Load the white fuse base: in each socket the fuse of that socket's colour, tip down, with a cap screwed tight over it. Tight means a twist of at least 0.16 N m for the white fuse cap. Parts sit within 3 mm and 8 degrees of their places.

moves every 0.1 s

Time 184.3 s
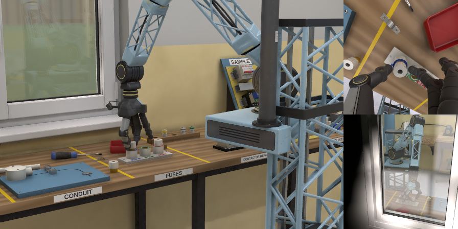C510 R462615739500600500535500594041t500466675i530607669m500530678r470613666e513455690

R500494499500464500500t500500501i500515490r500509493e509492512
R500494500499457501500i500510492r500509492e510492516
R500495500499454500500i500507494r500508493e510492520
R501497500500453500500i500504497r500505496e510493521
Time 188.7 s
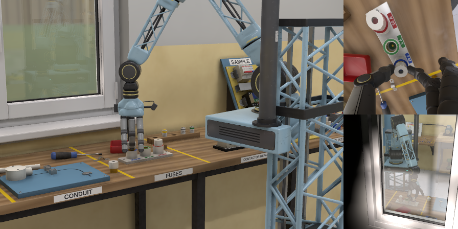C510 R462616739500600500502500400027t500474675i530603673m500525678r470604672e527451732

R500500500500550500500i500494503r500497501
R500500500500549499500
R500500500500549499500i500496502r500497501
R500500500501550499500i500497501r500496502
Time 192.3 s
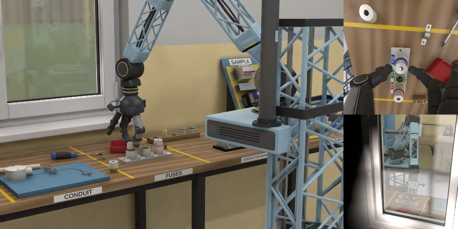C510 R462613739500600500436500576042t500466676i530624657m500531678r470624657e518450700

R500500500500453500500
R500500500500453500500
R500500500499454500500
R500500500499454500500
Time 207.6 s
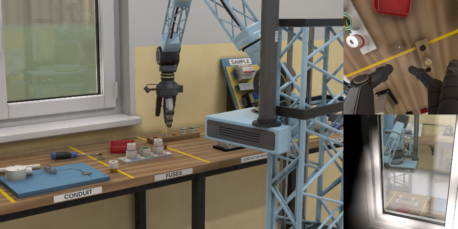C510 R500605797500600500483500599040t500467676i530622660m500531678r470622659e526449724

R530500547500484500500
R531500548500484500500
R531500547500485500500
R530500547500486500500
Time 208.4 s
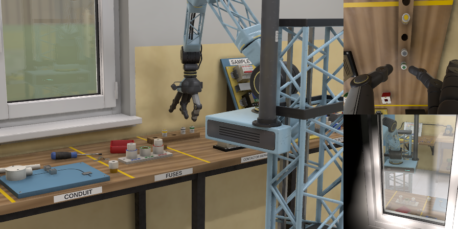C510 R525607836500600499449500586040t500467676i530622660m500531678r470622659e535457754

R509510515
R504507505501500500500
R501503502
R500501501
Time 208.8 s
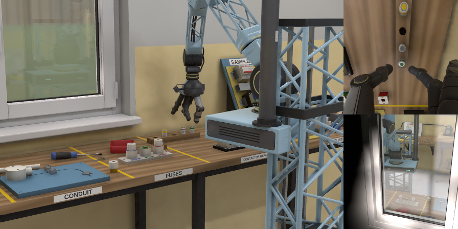C510 R526610839500600500449500586040t500467676i530622660m500531678r470622659e536459758

hold
R500500500
hold
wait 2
R500506501t500503500i500503497m500497500r500502498
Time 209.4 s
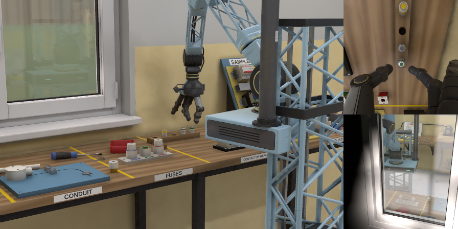C510 R526610839500600500449500586040t500467676i530622660m500531678r470622659e536459758

R500513502t500501500m500498500
R500517502500500499500t500504499i500501499m500494499r500501499
R500517500t500502500i500504497m500499500r500503497
R500514499t500504500m500496500
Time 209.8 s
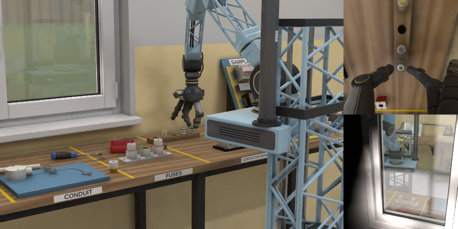C510 R526617840501600500449501586033t500470675i530622659m500527677r470621661e534463761

R501512500t500504501m500497501
R501507500m500496501
R500502500t500504500m500496500
Rt500505500m500495500
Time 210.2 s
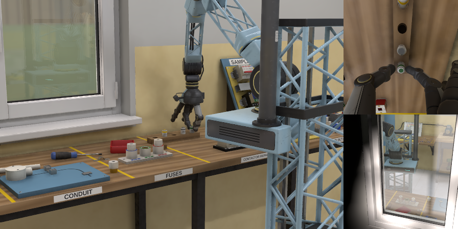C510 R526620840501600500449500586024t500475676i530625657m500522678r470621661e533465763

Rt500505500m500495500
R500500500t500505500m500495500
Rt500501500m500498500
Rt500504498i500498502m500493497r500503497
Rt500507497i500493506m500487495r500499501
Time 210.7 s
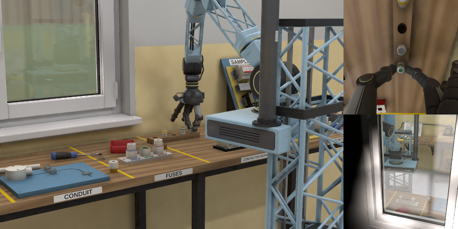C510 R526620840501600500449500586019t500478676i530625657m500520678r470620661e533465763

R500498500t500509496m500485494r500495504
R500490500i500492506r500493506
R500479499t500509497i500492506m500485494r500492506
R498465495500498500500i500492506r500493505
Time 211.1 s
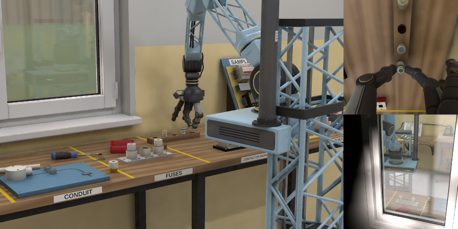C510 R526616840501600500449500586016t500479675i530615665m500519678r470613667e534462761

R494457490500495500500i500492505
R487462477500485500500i500492505
R480474464499474500500i500492505r500501499e509477469
R476487457499467500500i500492505
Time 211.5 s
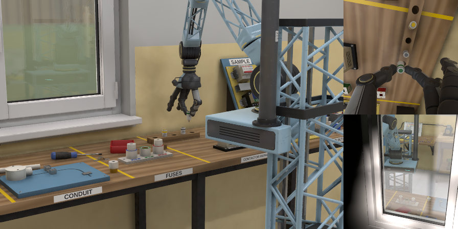C510 R521600830500600500431500573016t500479675i530605671m500519678r470606672e539451748

R475496455499463500500
R475500455500461500500
R475500455500461500500
R475500455499462500500
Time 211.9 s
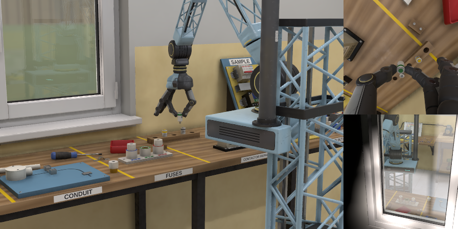C510 R510599811500600501403500524016t500479675i530600675m500519678r470603673e543445739

R475500455499462500500
R475500455499462500500
R475500455499462500500
R475500455499462500500
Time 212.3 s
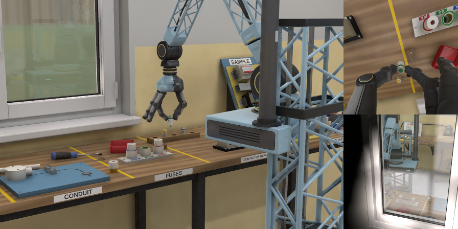C510 R499599791501600500406501466016t500479675i530600675m500519678r470603673e546442733

R475500456499462500500
R475499455499462501500e499496487
R475499455499462501500e498497488
R475500454499463500500
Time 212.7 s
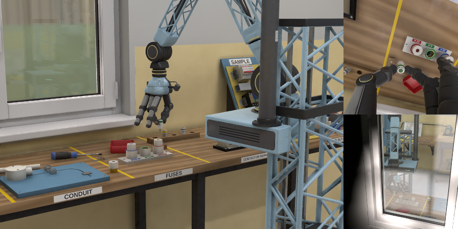C510 R488599771500600500440500420016t500479675i530600675m500519678r470603673e545440728

R475502454499466500500
R475504456500476500500
R478507460500486501500
R485509472499494501500
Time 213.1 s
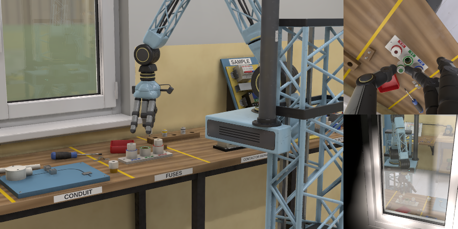C510 R478601752501600501474501403016t500479675i530600675m500519678r470603673e542440724

R492510486
R497507495
R498503498
R500501499
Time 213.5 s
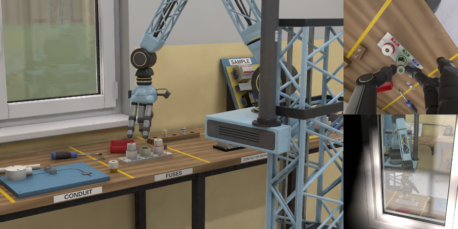C510 R475604748500600500476500403016t500479675i530600675m500519678r470603673e539442724

R500501500
hold
hold
hold
R500507500
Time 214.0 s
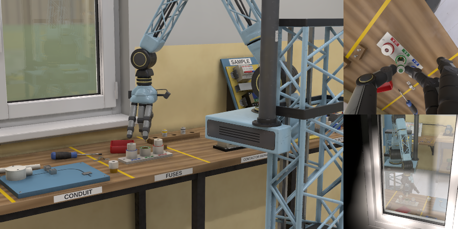C510 R475605748500600500475500403016t500479675i530600675m500519678r470603673e539442724

R499515499
R499520499
R500519500
R501517500
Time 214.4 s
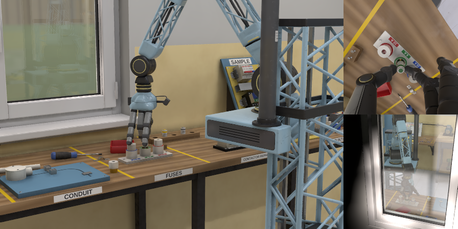C510 R475612748500600500475500403016t500479675i530600675m500519678r470603673e533446727

R500514500
R501512500
R501509500t500507498m500489496r500503498
R500505500t500502500m500496499r500501499
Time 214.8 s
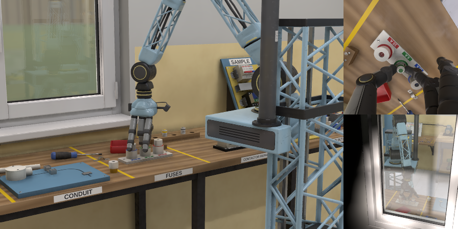C510 R475617748500600500475500403017t500479675i530600675m500519678r470603673e529448728

Rt500499500m500501500r500501500
hold
Rt500500499
Rt500500499m500502500r500501500
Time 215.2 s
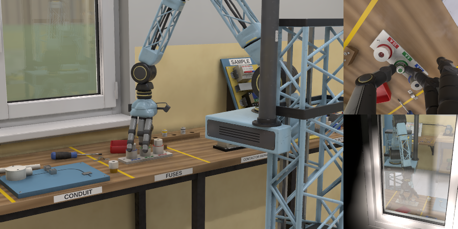C510 R475618748500600500475500403019t500476676i530600675m500519677r470603673e529448729

Rt500498500i500503498m500505501r500502499
Rt500493500i500510494m500510501r500508494
Rt500492500i500515491m500511501r500508494
Rt500495500i500515490m500511501r500514490
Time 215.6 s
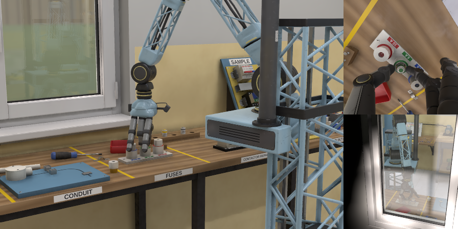C510 R475618748500600500475500403031t500471676i530609669m500525677r470606671e529448729

Rt500499500i500511491m500506501r500512491
Ri500509492m500499500
Ri500510491r500511491
Rr500511491
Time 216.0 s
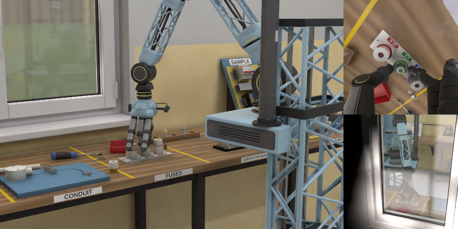C510 R475618748500600500475500403036t500470676i530618663m500529678r470616664e529449729

Ri500508493
Ri500505496m500499500
Ri500504496r500502498
Ri500501499
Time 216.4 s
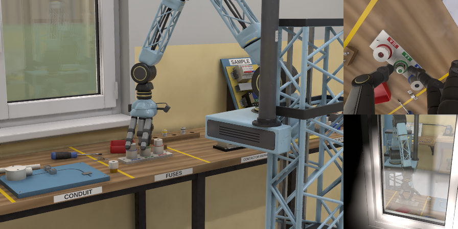C510 R475618748500600500475500403035t500470676i530624657m500528678r470624658e529448729

hold
R500495500
R500485500r500503497
R497476494501498500500t500496500m500504500
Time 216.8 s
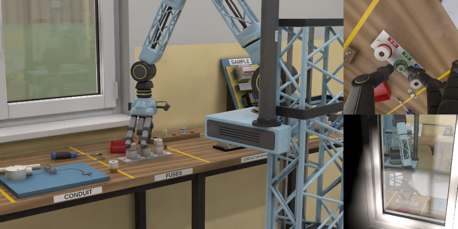C510 R475615748500600500475500403034t500470676i530625657m500528678r470622659e531447728

R491471484501495500500t500493500m500507500
R484476471500489499500
R477488460500480499500e497498484
R473498455500474500500e488503486
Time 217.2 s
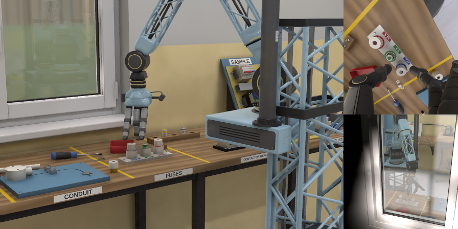C510 R469606736500600501493501400047t500464676i530625657m500534678r470622659e534443721

R473501453499473500500e485505489
R474501453499473500500
R474502453499473500500
R474505455500476500500
